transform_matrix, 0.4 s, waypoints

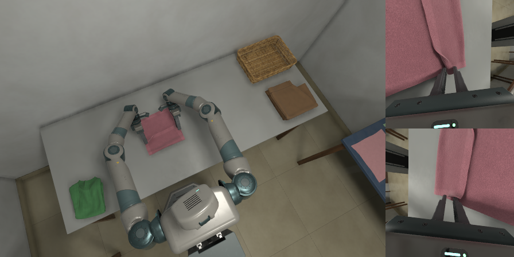R 615 -139 35, -57 4 -82, 82 2 -57, 22. L 615 111 35, -57 0 -82, -82 0 57, 22. Base. Camera 105 32 1519, 29 -16 -94, -42 -91 3
right matrix: 0.007 0.821 -0.571 0.615 0.999 0.016 0.037 -0.139 0.040 -0.570 -0.820 0.035; gripper: 0.022
left matrix: 0.000 -0.820 -0.573 0.615 -1.000 0.001 -0.001 0.111 0.001 0.573 -0.820 0.035; gripper: 0.022
base: 0.000 0.000 0.000

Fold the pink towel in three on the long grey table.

right matrix: 0.005 0.865 -0.501 0.638 0.999 0.013 0.031 -0.139 0.034 -0.501 -0.865 0.038; gripper: 0.025
left matrix: 0.000 -0.862 -0.506 0.638 -1.000 0.001 -0.002 0.112 0.002 0.506 -0.862 0.038; gripper: 0.024
